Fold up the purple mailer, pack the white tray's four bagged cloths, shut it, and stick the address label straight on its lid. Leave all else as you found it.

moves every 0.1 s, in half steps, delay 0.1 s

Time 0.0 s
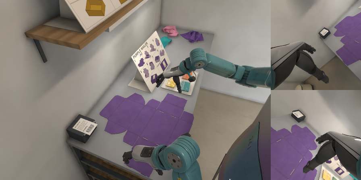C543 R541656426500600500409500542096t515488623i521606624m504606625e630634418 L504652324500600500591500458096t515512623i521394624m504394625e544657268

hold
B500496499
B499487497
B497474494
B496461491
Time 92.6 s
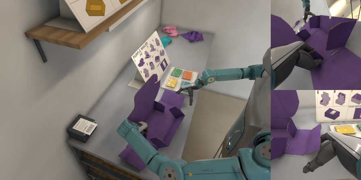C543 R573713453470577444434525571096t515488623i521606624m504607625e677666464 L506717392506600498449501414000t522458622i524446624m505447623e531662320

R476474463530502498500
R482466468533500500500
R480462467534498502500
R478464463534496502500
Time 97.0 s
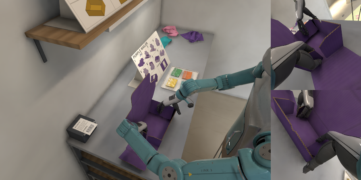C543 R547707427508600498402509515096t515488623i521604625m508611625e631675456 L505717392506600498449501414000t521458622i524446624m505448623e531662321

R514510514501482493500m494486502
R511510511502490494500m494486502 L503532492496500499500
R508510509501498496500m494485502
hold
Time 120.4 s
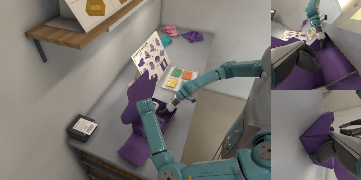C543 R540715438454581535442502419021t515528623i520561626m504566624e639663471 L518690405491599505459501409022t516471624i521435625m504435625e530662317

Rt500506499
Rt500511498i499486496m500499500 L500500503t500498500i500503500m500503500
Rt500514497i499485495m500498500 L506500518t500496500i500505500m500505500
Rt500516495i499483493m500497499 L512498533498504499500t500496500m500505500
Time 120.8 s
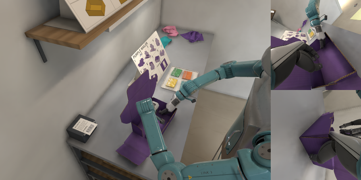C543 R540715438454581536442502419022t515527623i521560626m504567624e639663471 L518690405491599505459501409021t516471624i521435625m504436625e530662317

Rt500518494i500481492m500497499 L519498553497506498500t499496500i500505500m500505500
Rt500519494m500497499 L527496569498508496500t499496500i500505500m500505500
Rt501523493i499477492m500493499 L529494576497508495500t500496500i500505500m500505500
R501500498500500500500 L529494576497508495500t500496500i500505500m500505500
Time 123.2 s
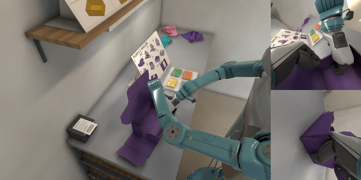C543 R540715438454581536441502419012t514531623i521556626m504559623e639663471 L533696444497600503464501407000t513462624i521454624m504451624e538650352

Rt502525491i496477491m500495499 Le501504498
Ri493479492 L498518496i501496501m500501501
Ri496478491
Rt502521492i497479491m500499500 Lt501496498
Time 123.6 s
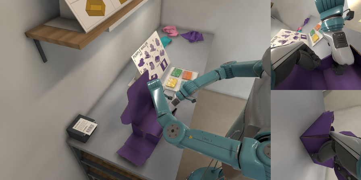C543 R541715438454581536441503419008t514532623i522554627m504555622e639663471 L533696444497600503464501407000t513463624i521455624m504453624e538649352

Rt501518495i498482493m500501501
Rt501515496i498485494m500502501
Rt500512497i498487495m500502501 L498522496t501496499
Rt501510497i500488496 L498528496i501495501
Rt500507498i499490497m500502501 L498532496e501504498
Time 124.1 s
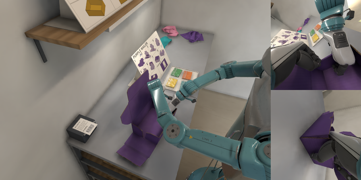C543 R541715438454581536441502419011t513530624i521554627m504557623e639663471 L533696444497600503464502407000t513464624i521456623m504454624e538649352

Rt500508498i499489496 Lt501496499m500498501e501502496
Rt500509497m500501500 Li502493502
Rt501511497
Rt500508498i499493498m500501500
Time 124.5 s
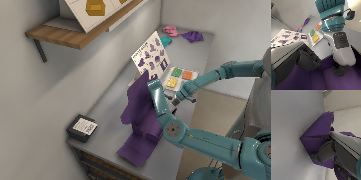C543 R540715438454581536441502419011t513529624i522552626m504559624e639663471 L534696444497600503464502407000t513464624i521457623m504455623e538648352

Rt500507499i499494498 Lt500496498
Li502492502
L498534493i502492502
Rt500508498 L498540493i502492502
L496544492
hold
Rt501508498i499492498
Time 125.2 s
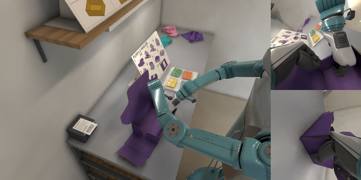C543 R541715438454581536441502419012t513530624i522553626m504559624e639663471 L534696445497600504464503407000t512465623i521458622m504456623e538648352

Rt501510497i499492497 Li502490503
Rt501508498 Lt500496499i503490503
Rt501510497i499491497m500499500 Li503490503
Rt501513496i498488496m500498500 Li503490503
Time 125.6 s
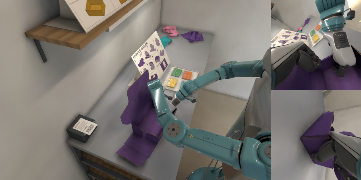C543 R541715438454581536441503419012t513530624i522554627m504559624e639663471 L534696445497600504464503407000t512465623i521458622m505456623e538648352

Rt502517495i498485495m500497499 L497546490i503490503e501510496
Rt502518494i498484494 L497550490i503490503e501508496
Rt502517495 L496552489i503489503e504512495
Rt502515495i499487495 Lt500496499i503489503
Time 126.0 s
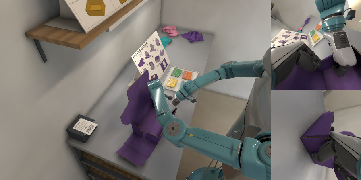C543 R541715438454581536441503419008t513531623i521552626m504557623e639663471 L534697445497600504464503407000t512466623i521459622m505457622e537647352

Rt501513496i499488496 Li503489503
Rt501512496i499490496m500501500 Li503488503
Rt501511497 Li503488504
Rt501510497i499492497 Li503488504
Rt501509498i499494498m500501501 Li503488503
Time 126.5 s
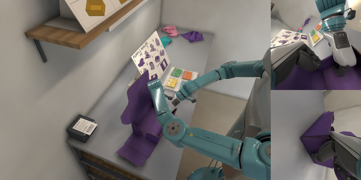C543 R541715438454581536441503419009t513531623i522551626m504557623e639663471 L534697445497600504464503407000t512466623i521459622m505457622e537647352

R499504507500502500500t501509498m500501501 Lt500496499i504488504
R501510518500508500500t501508498 Li504488504
R500514523501510498500i499494498m500501500 Li504488503
Rt501508498 Lt500497499i503488503
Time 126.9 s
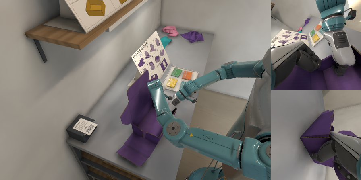C543 R541715439455581537438502421008t513533623i522552626m504558624e640664470 L534697445497600504464503407000t512466623i521459622m505456622e537647352

R501512518t501509498i499491497 Li503488503
Rt501509497i498489496m500499500 L496552489i504488503
Li504488503
Li504488503
Rt502507498 Li504488503
R498516516502500501500t502506498 Li504488503
R498520516 Li504488503
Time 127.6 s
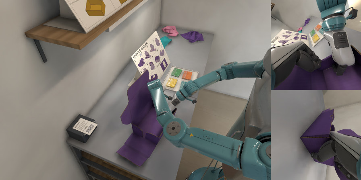C543 R541715439456582538437503422007t513535622i521554627m504558624e640664470 L534697445497600504464503407000t512466623i521459622m505456622e537647352

R499524517 Li503488503
Li503488503
Rt503507499i499487495 Li504488503
Li504488503
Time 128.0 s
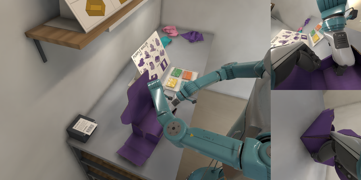C543 R541716439456581538437502422007t513534622i521553626m504558624e640664470 L534697445497600504465503407000t512466623i521459622m505456622e537647352

Li504488503
Li504488503
Li504488503
R501524518t503505498i499489496m500501500 Li504488503
R500528520 Li503488503
R500530520t503504499 Li503488503
Rt503507499i499488496 Li504488503
Rt503510497i499486494m500498499 Li504488503
Li504488503
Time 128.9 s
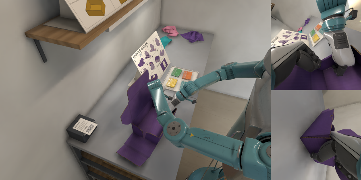C543 R541716438456582537437502422008t513533623i521552626m504559624e640664470 L534697445497600504465503407000t512466623i521459622m505456622e537647352

Rt503509497i499487495m500499500 Li504488503
Ri499488495 Li504488503
Li503488503
R500530516t501505499i499493498 Li503488503
R498530509t499500500i499500500 Li504488503
R497530508t500501500m500498500 Li504488503
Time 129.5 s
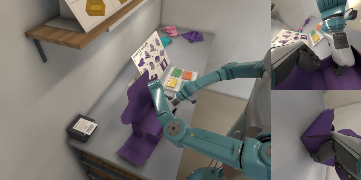C543 R541716439456581538437502422007t514533623i522552626m504558624e640664470 L534697445497600504464503407000t512466623i521459622m505456622e537647352

Li504488503
R498528509 Li504488503
Li504488503
Li504488503
Rt501504499 Li504488503
Li504488503
Rt501505499i501500500 Li504488503
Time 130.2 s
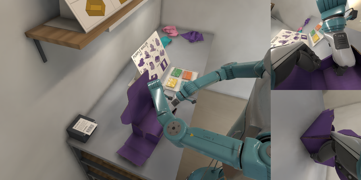C543 R541716438456582537438502422008t513531623i522552626m504556624e639664470 L534697445497600504465503407000t512466623i521459622m505456622e537647352

Li504488503
R498524509t501505499i501499500 L496544489i504488503
R498516509t501506499 L496534489i504488503
R498512509 L496524489i503488503e495500491
R497506508t501506498 L497516490i503489503e490494490
R498504506t501506498 L499512492t500497499i503490502e493496492
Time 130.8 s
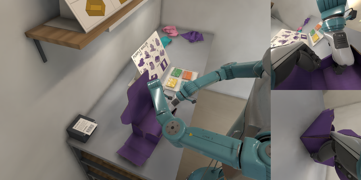C543 R541716439456581538437502422007t514533623i522553626m504556624e640664470 L533696444497600503465502407000t512465623i522456623m504454624e536646352

Ri499498499 Lt500495498i502494501m500499500
Ri499497499 Li502494501m500501500
Rt500506498m500499499 Lt500496499i502495500
Ri499496499 Lt500499500i502493501m500500501
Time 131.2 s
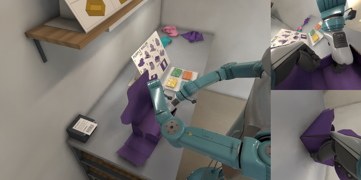C543 R541716439456581538437503422007t514533623i522554627m504556624e640664470 L533696444497600503464501407000t512463622i522455624m504452625e535645351

R499500502500500500500i499495499 Lm500499500
Rt500506498 L500514497i500497501m500500499
R499502502i499495498 Lm500499500
Ri499494498 Lt499498500i499501500
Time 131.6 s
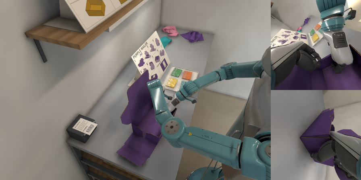C543 R541715439456581538437503422007t514533623i522553627m504556623e640664470 L533696444497600502464501407000t512463622i523450624m504453624e535645351

R500500500t499507498 Li499501500
hold
Ri499493498m500498499 Li499502500
Li499502500
Rt500505498i499494498m500500499
R499500502500500500500
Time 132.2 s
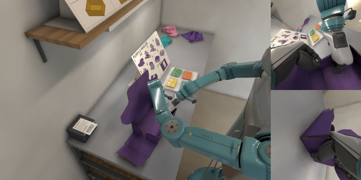C543 R541715439456581538437503422006t514533623i522553627m504555623e640664470 L533696444497600502464501407000t512463623i522451625m504453624e535645351

Li499502499
Rm500501500
Rm500501501 Li499503499
hold
Rt499505499i499495498
hold
Ri500496498
R499502502i500497498
R494504501i500497498
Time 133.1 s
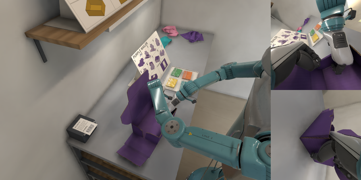C543 R541715439456581538437502422007t513532623i521552626m504557623e640664470 L533696444497600503464501407000t512463623i521451625m504453624e535645351

R493506499t500505498i500499498
R494506501503500500500i500501499
Ri500502499
hold
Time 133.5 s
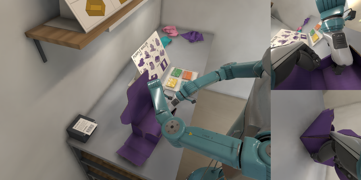C543 R540716439456581538437503422008t514533622i522554626m504557623e639664469 L533696444497600503464501407000t512463623i521451625m504453624e535645351

hold
Ri500498500 L498522496
R497506498i500497500 L498530496
R497512498t499504499 L497536495
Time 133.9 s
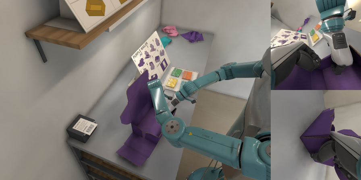C543 R540716439456581539437503422008t514533622i522556626m504557623e639664469 L533697444497600503464502407000t512463623i521452625m504454623e535645351

R496518499 L498542493e503510500
R496522499i500498500 L496544492e501508498
R497526500i500498500 L496546492t499497499m499495503e503508500
R497526500t500504499 Le507512498
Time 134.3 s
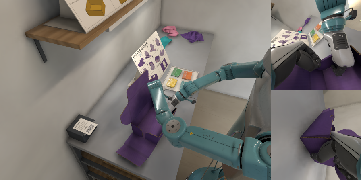C543 R540716439456581538437503422008t513532623i522553626m504557623e639665469 L534697445497600504465503407000t512465623i521454624m505457621e535644352

Lt500497499m499494504
hold
R499526502
Rt501505499 Lt499497499
Ri500501500
L496544489m499493504
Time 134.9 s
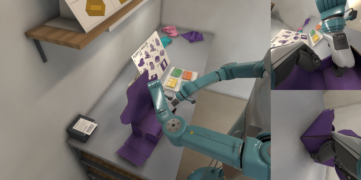C543 R540716438456581538438502422008t513531623i521552626m504557623e639665469 L534697445497600504465503407000t512465623i521455624m504457621e535644352

Rt501506499 L496532489
Ri500501500 L496518489t500497499
L495506491
L495494491
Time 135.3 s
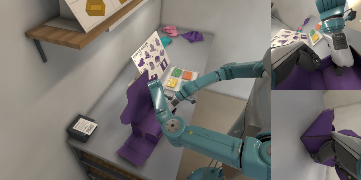C543 R540716438456582537438502422008t513532623i521552626m504557623e639665469 L534697444497600503464501407000t513464623i521452625m504454622e535644352

Rt502506499 L493492492t500494498i499506498m500498502
R499526502i500501501 L494496495t501491498i499505498m500500499
L496506499t501491497i499504498m500501499
Ri501502501 L497516500t501499500i500499500m500499500
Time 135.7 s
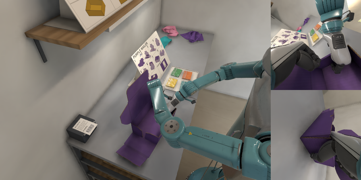C543 R540716438456582538438502422008t513532623i521552626m504557623e639665469 L533696443497600502464501407000t512461622i520455624m504451624e534643350

Rt502506499 L497522500t501500501
L497524500
Rt502507498 L499530502t501499500i501497501m500499501
L498534499t501498499
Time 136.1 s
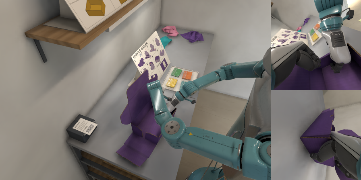C543 R540716439456581538438502422008t514532623i522552626m504557623e639665469 L533698443497600503464502407000t511464624i520457623m504454622e535644350

Ri501503500 L497536498
L498540496
hold
Ri500504500 Li501493502
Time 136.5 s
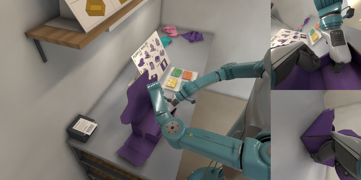C543 R540716439456581538438502422008t514532623i522552626m504557623e639665469 L533699443496600504464502407000t511466624i520459622m505457620e535645350

Ri500504500
Ri500505500
Ri501507500
Ri501508500 Lt501496499
Ri502509500
hold
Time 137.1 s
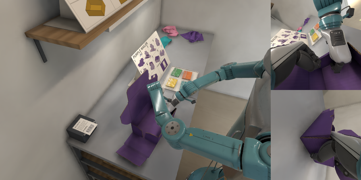C543 R540716439456581538438502422009t514532623i521555625m504557623e639665469 L533699443496600504464503407000t511466624i520459622m505457620e535645350

Ri501505502
Rt502502501i499501500m500502502 L500534497
Rt502505500i499497499m500501501 L501538498
Rt502507499i499496498 L501542498
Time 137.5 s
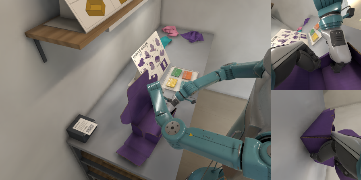C543 R540716439456581538437503422010t514532624i521555625m504558625e639665469 L533699443496600504464503407000t511467624i520459622m505458620e535645350

Rt502505498i500497499 L501544498
Rt501503499i500499500 L503546500
Rt501501500i500501501m500501500 L501548498i501491503
Rt501502500
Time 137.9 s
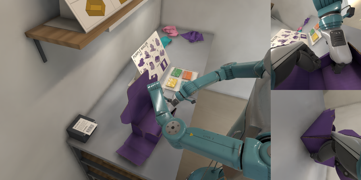C543 R540716439456582538438503422009t514532623i521554624m504558624e639664469 L533699444496600505464503407000t511468624i520461621m505459619e535645351

Li502490503m499491506
hold
Rt502502500
Rt502501500i500502500
R497522500 Lt500495498
R498512503503504502500t501501500i500502501 Li502490503
R499502507503506502500t501502500 Li502489503
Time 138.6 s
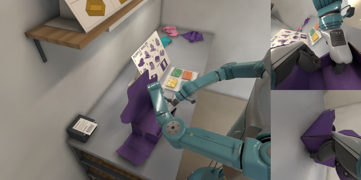C543 R540716439456582537438502422011t515531624i521554624m504559625e639664470 L533699444496600505464503407000t511468624i520461621m505460618e535645351

R503500510t501503499i500499500
R503500510 L501544493t500494499i502490503
R502508507t500501500i500498499 Lt500494499
R501516506501502498500
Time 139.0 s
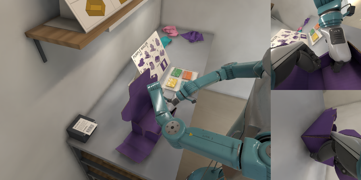C543 R541716440456581539436502423011t515533623i521558626m504559625e640665470 L533700444496600505464503407000t512468623i521458622m505460618e535646351

R501522506t500501500i500495498m500499500 Li501493502
R501528506i500496499
R501532506t500501500
R502534507t500501500i500498500
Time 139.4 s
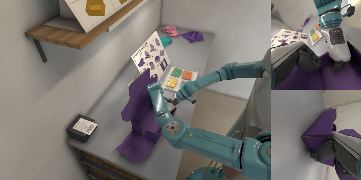C543 R541716440456581538436502423010t515533624i521556625m504559625e640665469 L533700444496600505464503407000t512467623i521458623m505459619e535646351

Li501494502
R504534508t500499500i501500500m500501500 Lm499491506
Ri500501500
Li500494502
Rt500499500 Li500495502
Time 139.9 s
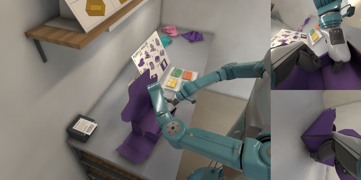C543 R540716440456581538436501423010t515532624i521555625m504559625e640665469 L533700444496600505464503407000t512468623i521458623m505459619e535646351

Rt500501500
Rt500503500i501499500m500499500
R502538507i501498500 L502544494
R502542507 L502546494
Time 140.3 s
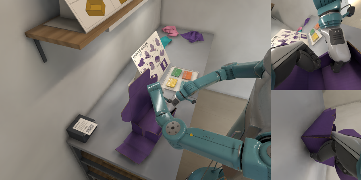C543 R540716440456581538436501423010t515533624i521555625m504559625e640665469 L533700444496600505464503407000t512468623i520458623m505459619e535646351

R504546508t500501500i500499500 L502548494e508508506
R504548508t501500500i500501500m500501500 L502550497e508506506
Rt500499500 Le511510506
Ri501502501
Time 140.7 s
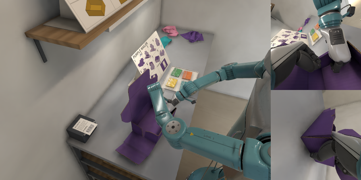C543 R540716439456582537436501423010t515532624i520554624m504559625e640665469 L533700444496600506464504407000t512468624i520458622m505459619e535645351

Rt500499500 Li501494502
hold
Ri501503501
Lt500495499
